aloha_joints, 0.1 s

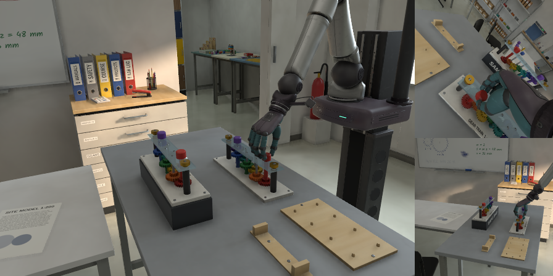R joints -18 31 -3 116 -3 -5 4, 533 136 120, 2 -1 -100, 97 23 2, 26, tips 15 28 125, 21 68 126, 4 69 125, -13 68 121, -28 69 109. Torso joints 754. Base. Camera 1120 941 532, -40 -85 -34, -90 43 -4
[-0.308, 0.544, -0.060, 2.019, -0.049, -0.083, 0.079, 0.27, 0.015, 0.028, 0.125, 0.021, 0.068, 0.126, 0.004, 0.069, 0.125, -0.013, 0.068, 0.121, -0.028, 0.069, 0.109, 0.754, 0.000, 0.000, 0.000]

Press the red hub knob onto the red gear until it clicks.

[-0.311, 0.549, -0.062, 2.020, -0.047, -0.088, 0.079, 0.23, 0.016, 0.033, 0.123, 0.021, 0.065, 0.126, 0.004, 0.066, 0.125, -0.013, 0.063, 0.121, -0.027, 0.066, 0.109, 0.754, 0.000, 0.000, 0.000]
